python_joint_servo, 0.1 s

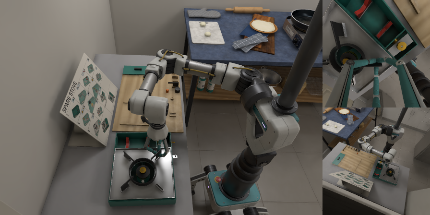R joints 101 30 -81 99 -85 97 62, 502 -14 96, -3 5 -100, -99 -14 2, 0, tips 0 -5 199, 4 2 199, -8 4 200. Torso joints 227. Base. Camera 592 474 963, -12 -65 -75, -99 14 4
arm.servo_j([1.761, 0.521, -1.422, 1.734, -1.480, 1.694, 1.081])
arm.gripper.move(0.000)
arm.move_thumb(0.000, -0.005, 0.199)
arm.move_index(0.004, 0.002, 0.199)
arm.move_middle(-0.008, 0.004, 0.200)
torso.move(0.227)
base.move(0.000, 0.000, 0.000)

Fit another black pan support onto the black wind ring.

arm.gripper.move(0.009)
arm.move_thumb(0.000, 0.006, 0.194)
arm.move_index(-0.012, -0.007, 0.192)
arm.move_middle(0.011, -0.007, 0.191)
